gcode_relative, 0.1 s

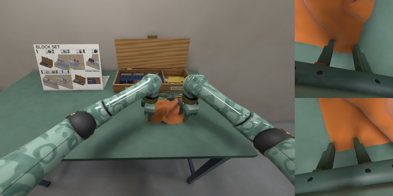R 514 -189 882, 1 1 -100, 98 18 1, 40. L 519 -17 881, 0 1 -100, -99 15 1, 40. Base. Head 0 43. Camera 164 0 1342, 73 0 -68, 0 -100 0

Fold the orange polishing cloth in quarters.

T1 G91 G1 X-0.1 Y0.1 Z-2.0 A0.0 B-0.4 C-0.4 S40.1
T2 G91 G1 X-0.1 Y0.3 Z-2.3
